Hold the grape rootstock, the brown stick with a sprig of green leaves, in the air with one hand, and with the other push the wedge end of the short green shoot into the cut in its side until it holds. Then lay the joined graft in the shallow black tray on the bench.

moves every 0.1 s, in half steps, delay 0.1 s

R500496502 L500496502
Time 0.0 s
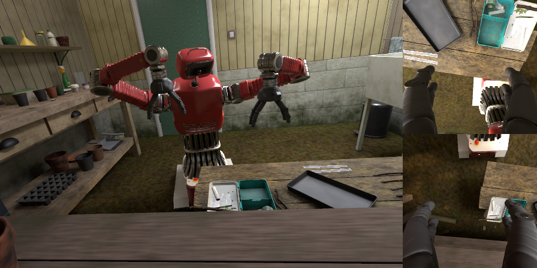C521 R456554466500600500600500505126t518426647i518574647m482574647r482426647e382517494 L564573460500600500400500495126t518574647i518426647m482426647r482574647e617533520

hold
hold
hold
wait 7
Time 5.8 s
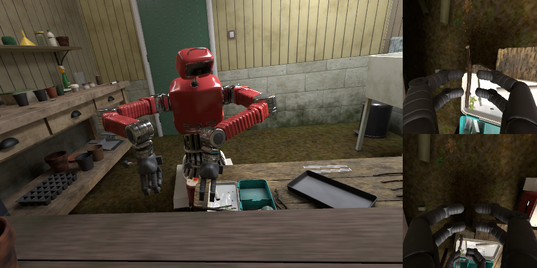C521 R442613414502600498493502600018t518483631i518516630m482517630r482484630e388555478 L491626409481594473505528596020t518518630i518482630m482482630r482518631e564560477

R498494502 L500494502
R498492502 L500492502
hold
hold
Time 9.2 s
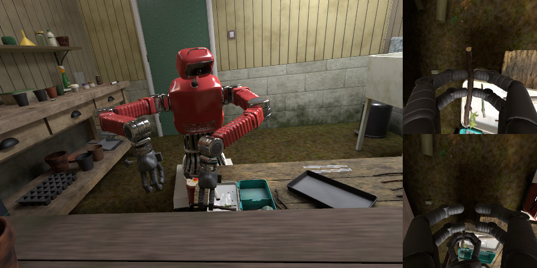C521 R445612414514598489497511599018t518483631i518516630m482517630r482484630e382555480 L489633406482596477504525597007t518512630i518489630m482490630r482511630e558564476

R520492507480510473500 L502460502500500502500
R522492507480510471500 L504456504500500506500t500496498
R522490507480508471500 L508456506499500510500r500492496
R521490509480508471500 L509458511501502514500
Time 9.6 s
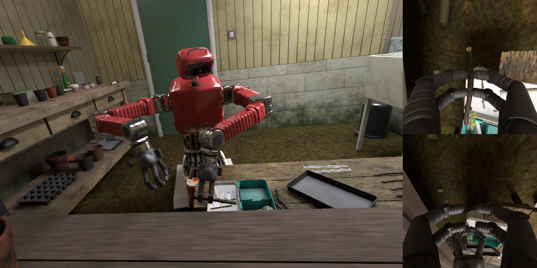C521 R450610415532591474508525596018t518483631i518516630m482517630r482484630e372559486 L489625406479595476503525597007t518512630i518489630m482490630r482511630e560560476

R521492509480508471500 L511464511501502516500i500507496m500507496
R520492507480508471500 L513472513501500516500
R520492507480510471500 L513476513501500518500t500496497
R522492507480510471500 L513476513501502518500r500491495
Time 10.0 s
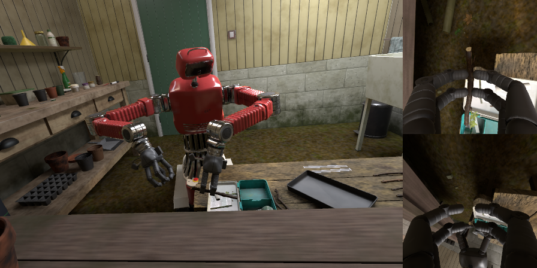C521 R455609416548577458521536591018t518483631i518516630m482517630r482484630e364564493 L492618409468592477501524597007t518512630i518489630m482490630r482511630e568559478

R522492507480508471500e478520525 L513476513501502518500m500508496
R522494507480508471500 L513476515501500518500
R522492507480508471500 L515476515501500520500
R522494507480508471500 L513476515501502520500
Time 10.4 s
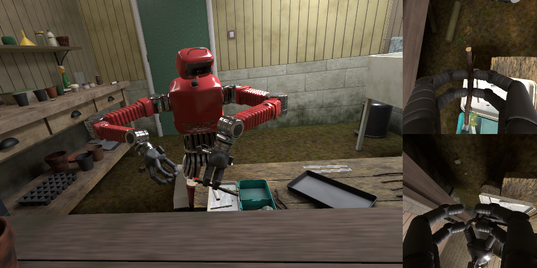C521 R460607417560558445535543583018t518483631i518516630m482517630r482484630e359569498 L494613411456587478498524597007t518512630i518489630m482490630r482511630e578561481

R524494507480508471500 L513476513501502518500
R524492507480508471500 L513476513501500518500
R524492507480510471500 L513476513501500518500
R524492507480508471500 L513478513501502518500
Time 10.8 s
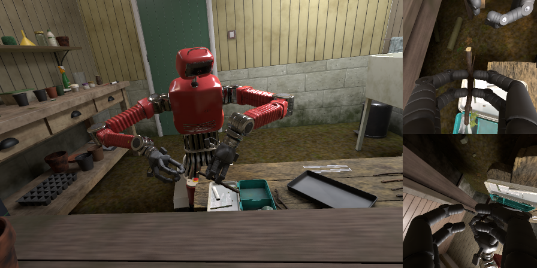C521 R465606418566535434550545574018t518483631i518516630m482517630r482484630e358580503 L497608414444580478495523597007t518512630i518489630m482490630r482511630e586564485

R526492506482502471500 L513478515501502520500
R528490506486494471500 L515476515501502520500
R530490506494484474500 L513476515501502518500
R530490504499476478500 L511476513501500518500
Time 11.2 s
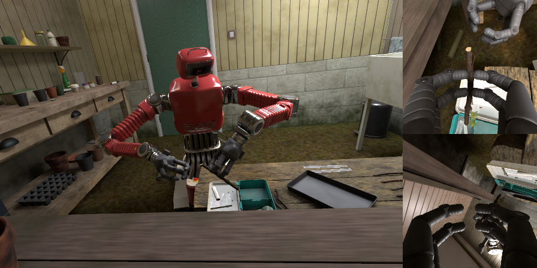C521 R471604419572513432558541570018t518483631i518516630m482517630r482484630e362598507 L499604417433571479493522597007t518512630i518489630m482490630r482511630e593567489

R530488504501470482500 L513478513501500520500
R528488504503468484500 L513478513501502520500
R526488502503468484500 L513478515501502518500
R526488504503468484500 L513478515501502518500e523512519
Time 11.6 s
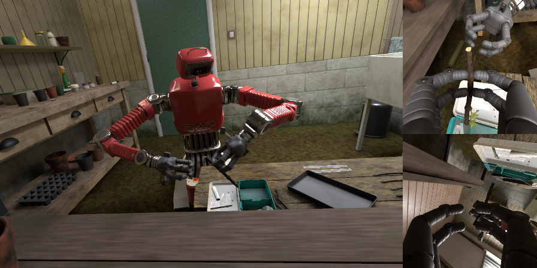C521 R478602421586503450547533582018t518483631i518516630m482517630r482484630e363591502 L502599420423561480491520598007t518512630i518489630m482490630r482511630e598571494

R528488504503468484500 L513478515501502518500
R530488504503468484500 L513476513501500518500
R530488504503468484500 L511476513501500518500
R530488504503468484500 L511478513501502518500
